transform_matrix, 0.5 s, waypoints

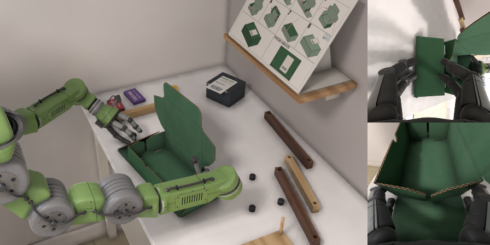R 621 -109 27, 0 76 -65, 100 0 0, 126, tips 18 -85 140, 18 87 139, -18 84 141, -18 -83 141. L 608 200 43, 50 -63 -59, -1 -69 73, 46, tips 19 31 147, 18 -31 147, -18 -34 147, -18 31 146. Base. Camera -39 -1045 1125, 46 66 -59, 82 -57 0
right matrix: -0.001 1.000 -0.004 0.621 0.655 0.003 0.756 -0.109 0.756 -0.002 -0.655 0.027; gripper: 0.126; thumb: 0.018 -0.085 0.140; index: 0.018 0.087 0.139; middle: -0.018 0.084 0.141; ring: -0.018 -0.083 0.141
left matrix: 0.867 -0.005 0.498 0.608 0.360 -0.686 -0.633 0.200 0.345 0.728 -0.593 0.043; gripper: 0.046; thumb: 0.019 0.031 0.147; index: 0.018 -0.031 0.147; middle: -0.018 -0.034 0.147; ring: -0.018 0.031 0.146
base: 0.000 0.000 0.000

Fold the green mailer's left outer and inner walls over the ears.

right matrix: -0.004 1.000 -0.002 0.621 0.656 0.004 0.755 -0.107 0.755 0.002 -0.656 0.026; thumb: 0.019 -0.082 0.142; index: 0.018 0.083 0.142; middle: -0.018 0.083 0.141; ring: -0.018 -0.082 0.142
left matrix: 0.867 -0.006 0.498 0.608 0.426 -0.510 -0.747 0.192 0.258 0.860 -0.440 0.077; gripper: 0.047; thumb: 0.019 0.032 0.147; middle: -0.018 -0.028 0.146; ring: -0.018 0.033 0.146
